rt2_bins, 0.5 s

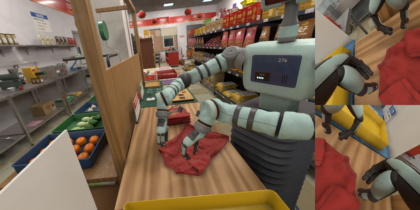R 585 -146 911, -10 -3 -99, 76 64 -10, 20, tips 12 23 104, 18 55 105, 4 56 105. L 537 -16 911, -11 -4 -99, -99 7 10, 18, tips 13 -24 104, 18 -54 105, 4 -55 106. Base. Camera 840 373 1333, -39 -84 -37, -89 45 -10

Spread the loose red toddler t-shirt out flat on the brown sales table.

0 132 131 127 128 128 128 192 128 128 128 128 128 128 128 128 128 132 130 127 128 128 128 200 128 128 128 128 128 128 128 128 128 128 128 128
